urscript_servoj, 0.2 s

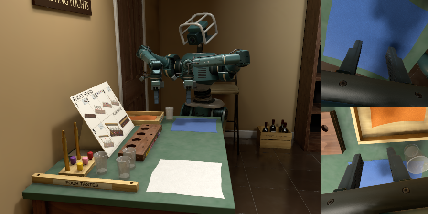R joints 113 11 -118 70 -62 72 -67, 557 -45 138, 8 6 -99, -88 -46 -10, 41. L joints 109 31 -103 99 99 -85 5, 471 117 138, 9 5 -99, -87 -47 -10, 41. Torso joints 362. Base. Camera 1852 753 488, -83 -50 -25, -51 86 -3
servoj([1.9765, 0.1969, -2.0646, 1.2287, -1.0749, 1.2539, -1.1738]) # right
rq_move(160) # right
servoj([1.8946, 0.5394, -1.8030, 1.7361, 1.7342, -1.4775, 0.0867]) # left
rq_move(160) # left
set_torso([0.362])
set_base([0.000, 0.000, 0.0000])

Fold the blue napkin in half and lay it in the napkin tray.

servoj([1.9666, 0.0777, -2.0496, 1.1451, -1.0303, 1.3179, -1.0988]) # right
servoj([1.9000, 0.6772, -1.8051, 1.7793, 1.7663, -1.4957, -0.0478]) # left
set_torso([0.361])
set_base([0.000, 0.000, -0.0002])
